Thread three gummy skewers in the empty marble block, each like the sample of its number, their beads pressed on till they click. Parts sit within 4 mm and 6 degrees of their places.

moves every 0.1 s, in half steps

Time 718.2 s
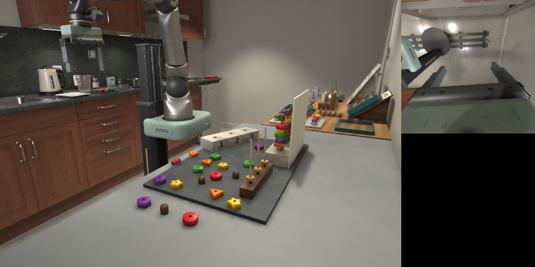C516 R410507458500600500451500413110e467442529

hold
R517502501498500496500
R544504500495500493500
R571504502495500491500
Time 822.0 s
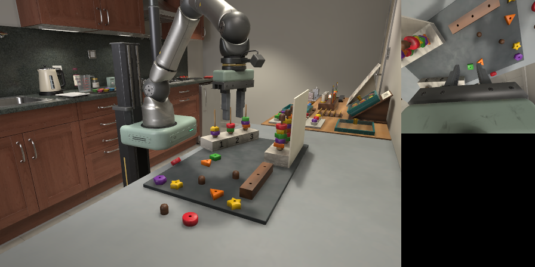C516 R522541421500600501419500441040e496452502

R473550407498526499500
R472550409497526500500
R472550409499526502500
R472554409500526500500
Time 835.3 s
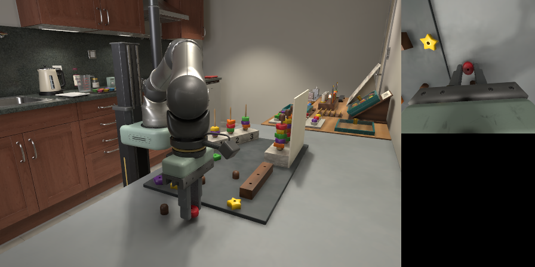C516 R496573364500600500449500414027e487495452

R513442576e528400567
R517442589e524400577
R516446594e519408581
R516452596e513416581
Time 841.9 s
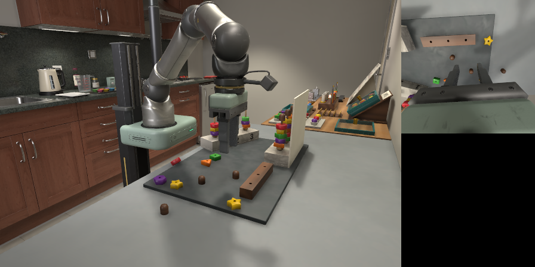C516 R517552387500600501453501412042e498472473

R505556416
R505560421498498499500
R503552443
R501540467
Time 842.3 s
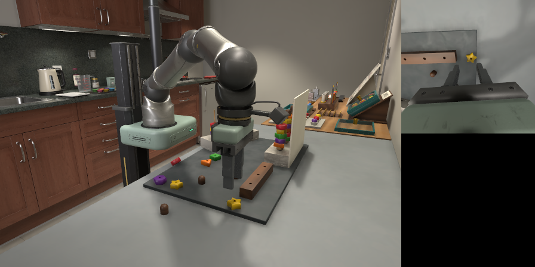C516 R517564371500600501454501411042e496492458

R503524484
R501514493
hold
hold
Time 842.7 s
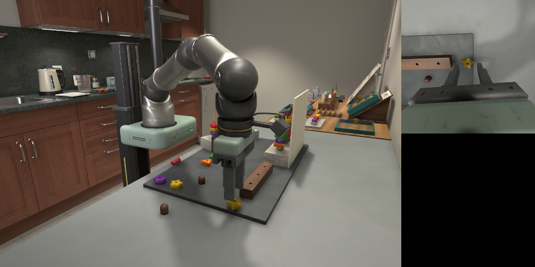C516 R518568369500600500454501411042e495496456

hold
R500516500
R500532500e510512503
R502534501
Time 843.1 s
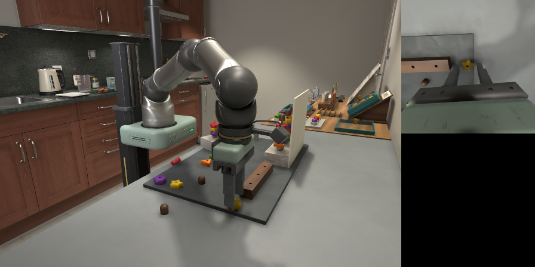C516 R518572369500600500454500411042e496497456

R502524501499500502497
R498516499497500500496
R500510500
R500504500500500500497
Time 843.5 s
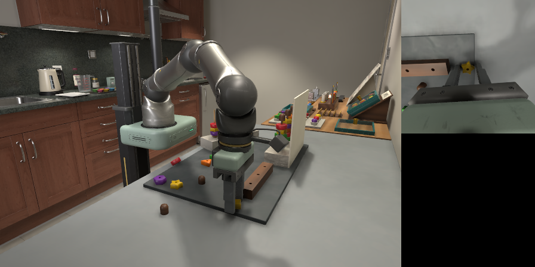C516 R518575369500600499454499411035e497498456

hold
R500500500500500500497
hold
R500500500500500500497
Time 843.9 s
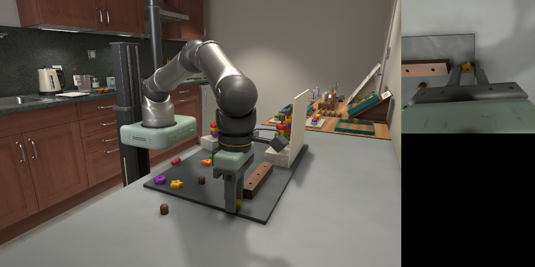C516 R518575369500600499454499411031e497498456

hold
R500500500500500500497
hold
hold
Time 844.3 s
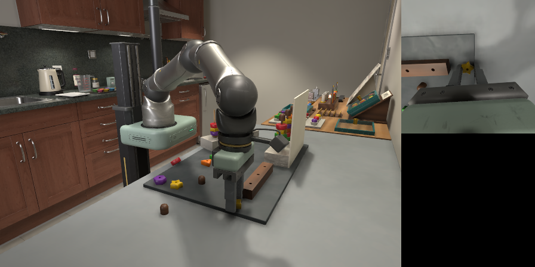C516 R518575369500600499454499411029e497498456

hold
R500500500500500500497
hold
hold
R502476510500498500500
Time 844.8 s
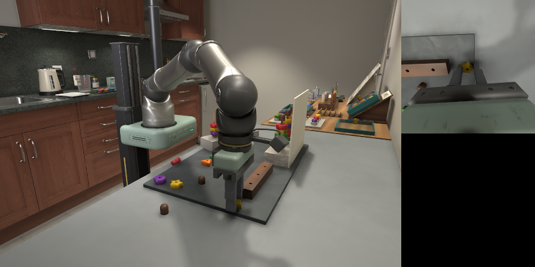C516 R518575369500600499454500411027e497498456

R506450524500496500500
R513438553500492500497
R516444578500490500500
R519450593500488500500
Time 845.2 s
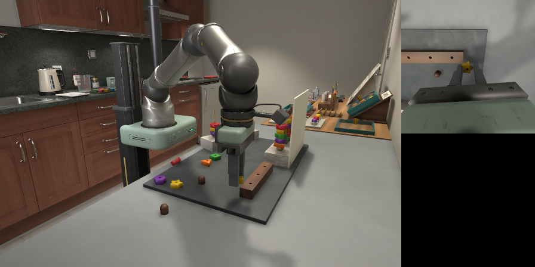C516 R520564380500600499459499409026e500483466

R521456598502488501500
R522460599502488501500
R522462599502490501500e503434581
R522464599502490501500e499440580
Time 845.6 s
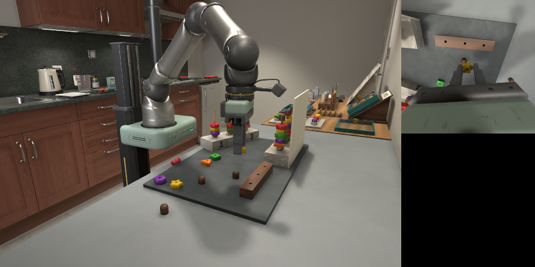C516 R525554402500600499467499406025e501465484

R524466600502488501500e490442578
R522466599500488500500e483446574
R522466599501490498500e477450572
R524468600502490501500
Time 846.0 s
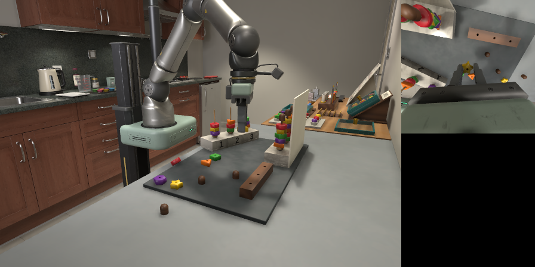C516 R530547424501600499475499403025e497453501

R522468602502488501500
R522468602502488501500
R522468599500488500500
R524470600500488500500
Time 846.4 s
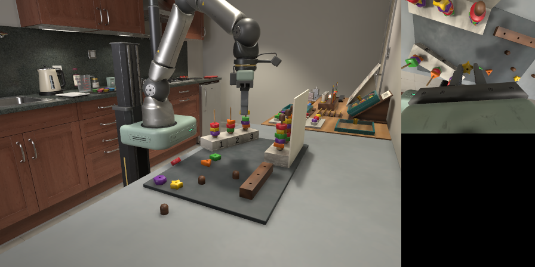C516 R535540446500600499484499401025e488444515

R522470602502490501500
R522470602502490501500
R521472600503488500500
R521472600503488500500
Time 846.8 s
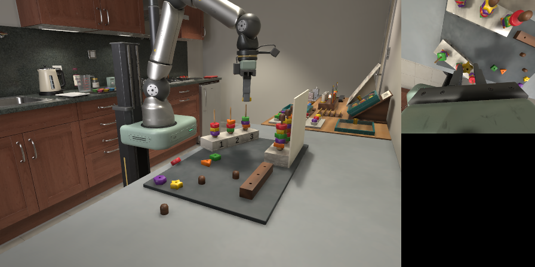C516 R539534469500600500492500400025e478439524

R523472597500490500500
R519478578500490500500
R511484553502492501500
R506492531
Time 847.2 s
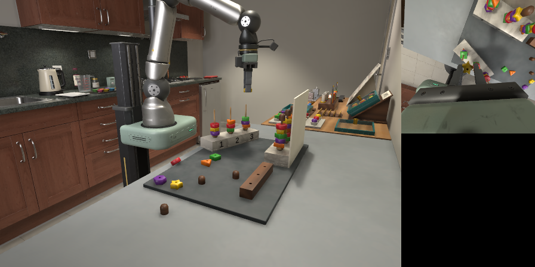C516 R543529486500600500499500400025e470437528

R504496517
hold
hold
hold
hold
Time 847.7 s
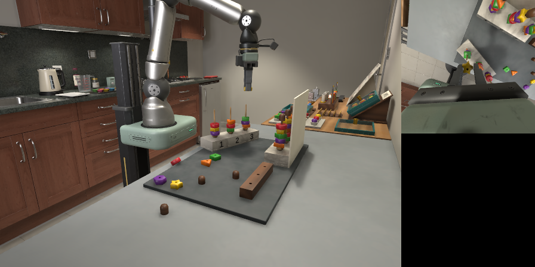C516 R544528488500600500500500400025e470437528

R496528505
R492554506
R496556505
R499542502
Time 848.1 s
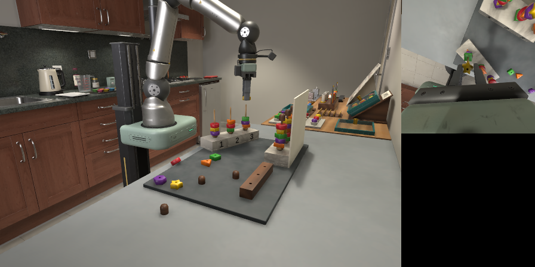C516 R543538489500600500500500400025e473437528

R500530500
R500520500
R500512500
R500506500
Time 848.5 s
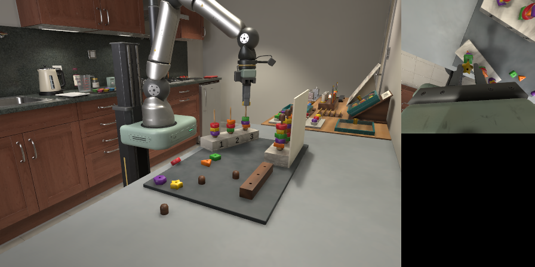C516 R543542489500600500500500400025e475438528

hold
hold
R500500500498500499500
hold
hold
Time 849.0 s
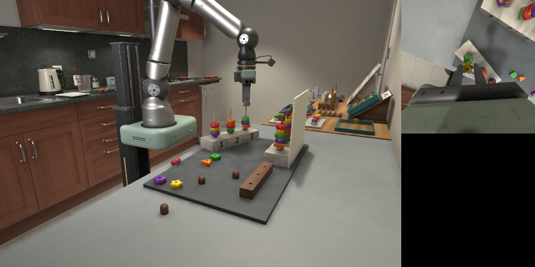C516 R543542489500600500500500400025e475438528

R500500500
R500506500
R500530497
R499552494
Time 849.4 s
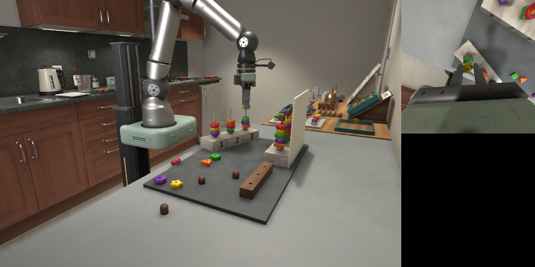C516 R543547488500600500500500400025e477438528

R498550496502500501500
R498532496e524508502
R500516497
R500506500500498500516
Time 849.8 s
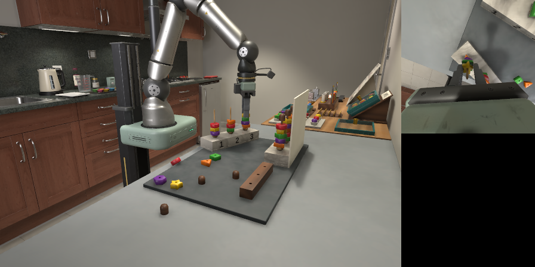C516 R542553488500600500500500400025e482440528

hold
hold
hold
hold
hold
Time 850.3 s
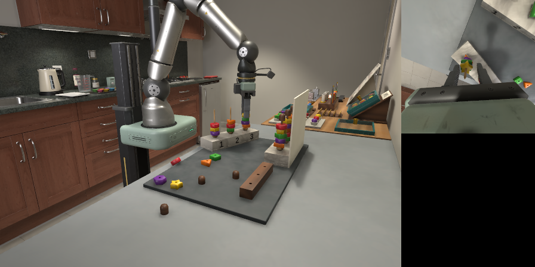C516 R542553488500600500500500400041e482440528

R500474500500498500500
R498446499500492500500
R490424490500484500500
R484414476500480500500
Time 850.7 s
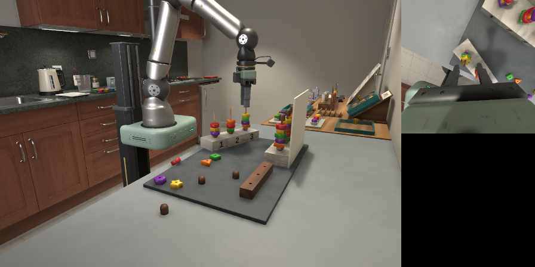C516 R541540486500600500509500400041e475438528

R466428453500478500500
R450452435500478500500
R442478426500478500500
R439496421500476500500
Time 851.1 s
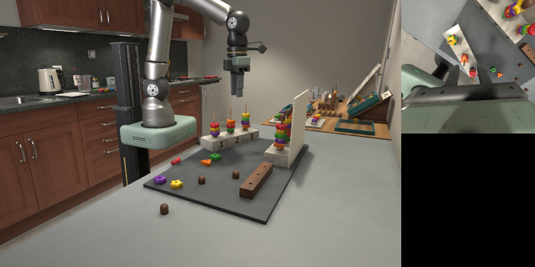C516 R530531472500600500526500403041e467436526

R439510421500476500500
R439518421500478500500
R440522422499478502500
R440526422499478502500
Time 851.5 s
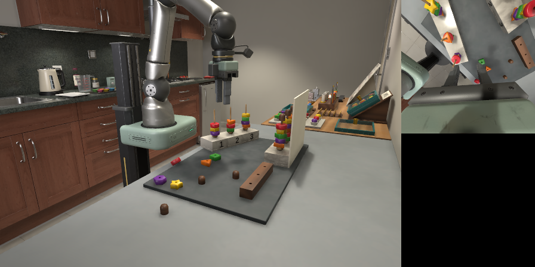C516 R517535454500600500542500409041e469437522

R442528423500476500500
R440530422500476500500
R440534425498478499500e533516460
R442536426498478499500
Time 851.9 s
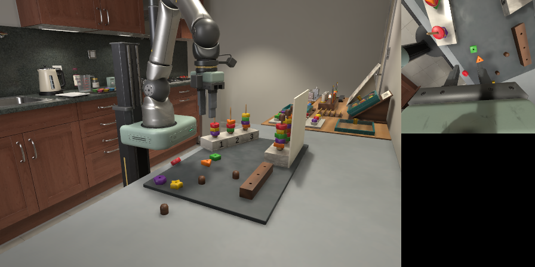C516 R504542437501600501557500418041e476440513

R443536424499476502500
R440538425499476502500
R442540426500478500500
R443540427498478499500
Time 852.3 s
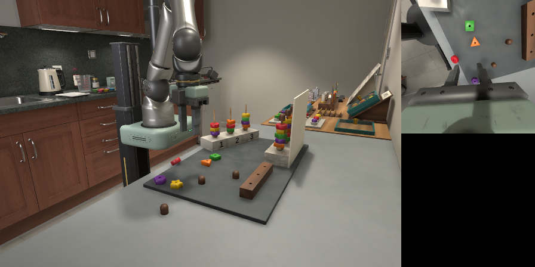C516 R491551421500600501571501429041e481446500

R445544426498476499500
R442544429499476502500
R444546430499478502500
R448546434498478499500e494542432
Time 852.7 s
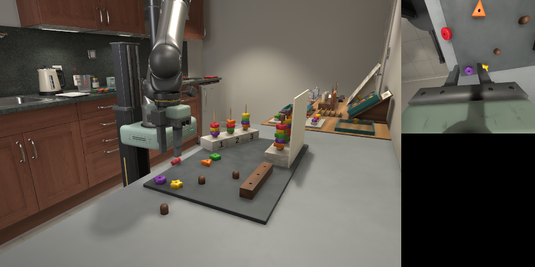C516 R479561405500600501582500443041e481454484

R460542448498480499500
R476534467500484500500
R489520485
R497512495
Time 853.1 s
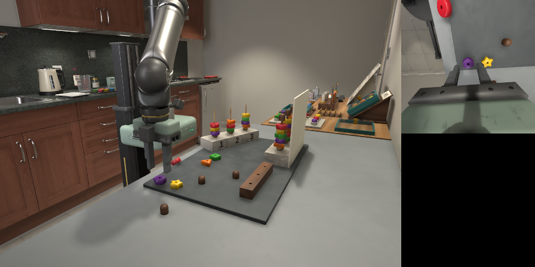C516 R474567398500600501587500451041e479460475

hold
R500502500
hold
hold
R500516500
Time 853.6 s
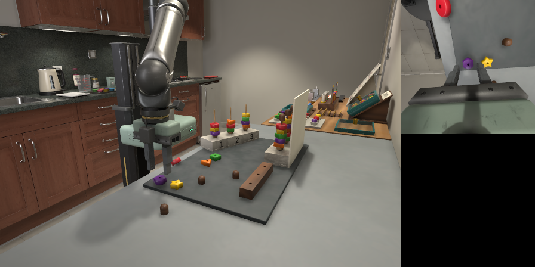C516 R474568398500600500587500451041e479460474

R500530500
R500532500
R500526500497500500497
R500516500497498500496
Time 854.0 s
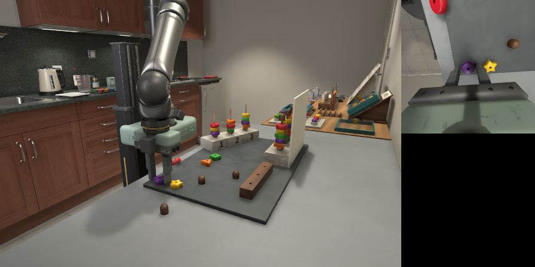C516 R474574398500600500587500451037e480463472

R500508500500498500497
hold
R500502500500500500497
hold
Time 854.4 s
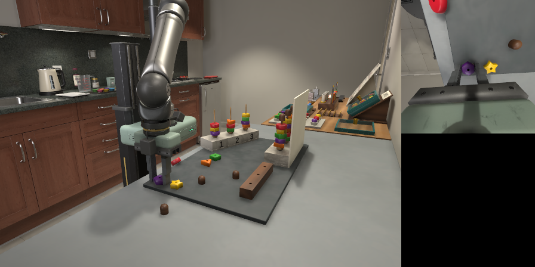C516 R474575398500600500587500451032e480463471

R500500500500500500497
hold
R500500500500500500497
hold
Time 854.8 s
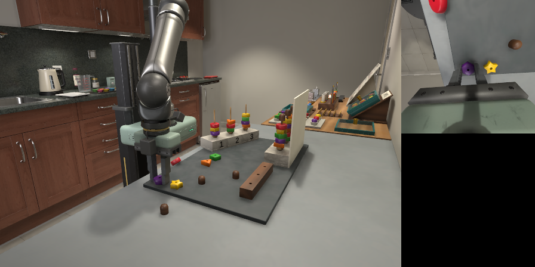C516 R474575398500600500587500451028e480463471

hold
R500500500500500500497
hold
hold
R500500500500500500497
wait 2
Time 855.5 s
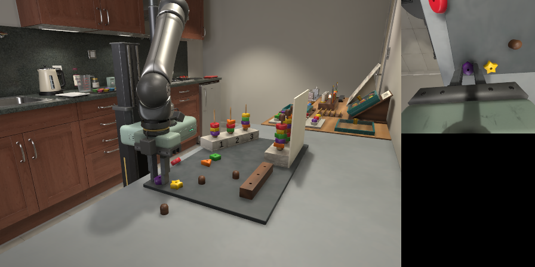C516 R474575398500600500587500451024e480463471

R508478512500506500500
R520454527500512500500
R533440548500518500500
R544438563500524500500
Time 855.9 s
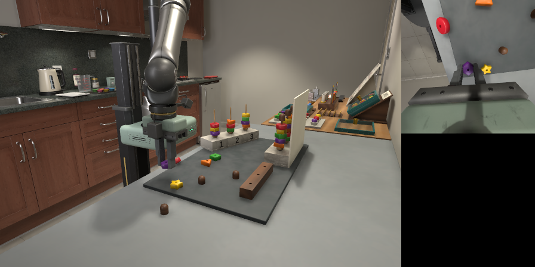C516 R479565406500600499582500442024e481457479

R551440573500528500500e516454581
R553446577502528501500
R557452578503528500500
R554452579501528498500
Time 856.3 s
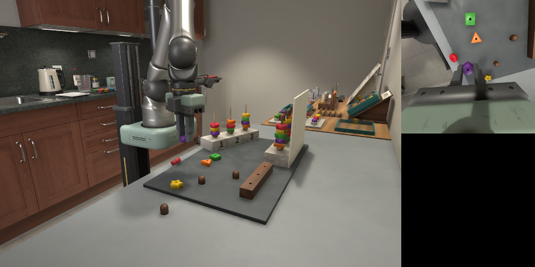C516 R491553423500600500567500426024e482447497

R556454580500526500500
R556456580502526501500
R557458581502528501500
R556458580500528500500
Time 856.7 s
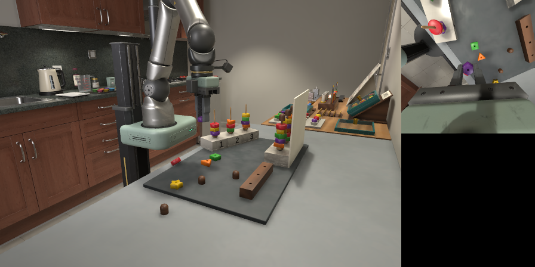C516 R503544441500600499551499414024e476440513

R557458581500528500500
R557460581503528500500
R559462583503528500500
R557462581500528500500
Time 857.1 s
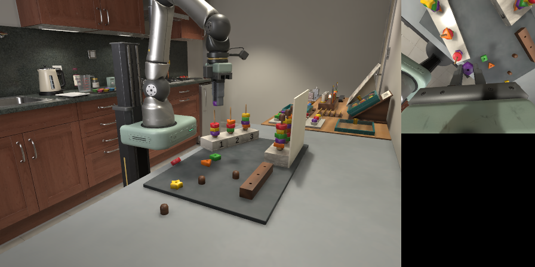C516 R516535459500600500532500405024e467437523

R558462584500528500500
R556464580501526498500
R544472563501524498500
R530480543502520501500
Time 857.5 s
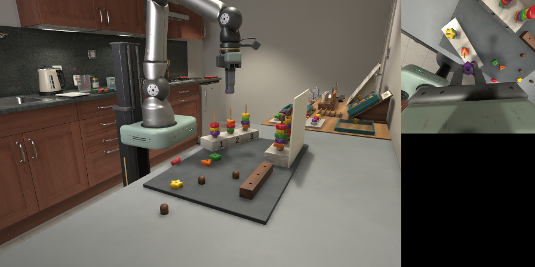C516 R526528475500600499513499401024e461435527

R518488525
R511496512
R505498504501500498500
R502500501
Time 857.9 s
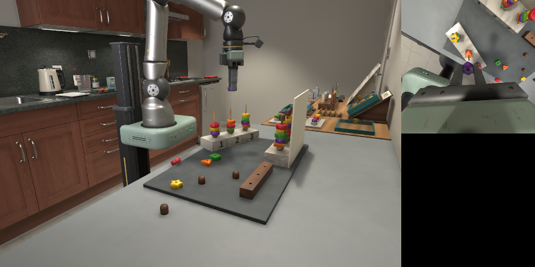C516 R529526477500600500510500401024e461435527

hold
hold
hold
R493532496
R488560495
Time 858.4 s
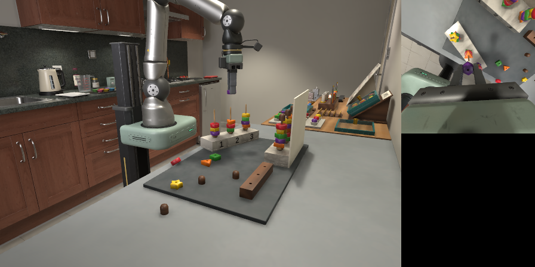C516 R527531477500600500511500401024e461435527

R493562496
R497548497
R500534500
R500522500
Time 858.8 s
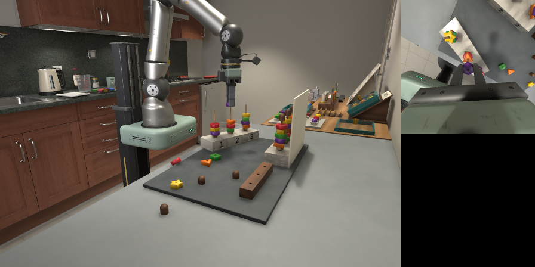C516 R527541477500600500510500401024e467436526

R500512500
R500506500
hold
hold
hold
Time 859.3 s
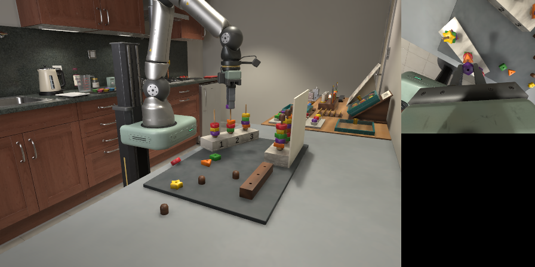C516 R527542476500600500510500401024e468436526

R502530501
R505556504499502502500
R505552504
R502532501e524506502
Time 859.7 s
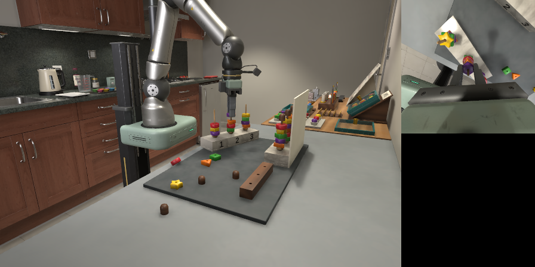C516 R528551477499600500510500400024e474438525

R500516500e515504504
R502506501500500500515
hold
hold
